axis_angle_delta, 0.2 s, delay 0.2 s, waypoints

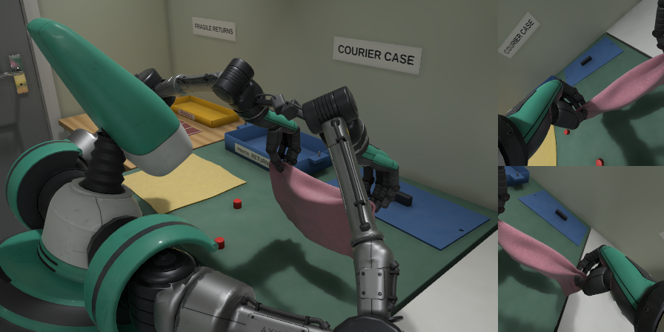R 472 -278 205, 0 0 -100, 100 -3 0, 6, tips 16 40 122, 21 61 125, 4 62 125, -12 57 122, -28 59 109. L 478 -77 206, 0 -1 -100, -100 2 0, 4, tips 16 -42 122, 21 -60 125, 4 -60 124, -12 -57 122, -27 -59 109. Base. Camera -116 -689 601, 58 70 -42, 76 -64 -2

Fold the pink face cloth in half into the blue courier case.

right position: 0.1 0.0 0.8; rotation: 0.92 0.30 0.27 0.3; gripper: 0.0; thumb: 0.0 0.3 -0.1; index: 0.0 -0.4 -0.1; middle: 0.0 -0.1 0.0; ring: 0.0 0.0 0.0; little: 0.0 0.1 0.0
left position: 0.0 0.0 0.8; rotation: 0.33 0.94 -0.05 0.5; gripper: 0.1; thumb: 0.0 -0.2 0.0; index: 0.0 0.2 -0.1; middle: 0.0 0.1 0.0; ring: 0.0 0.0 0.0; little: -0.1 -0.1 0.0
base: 0.0 0.0 0.0
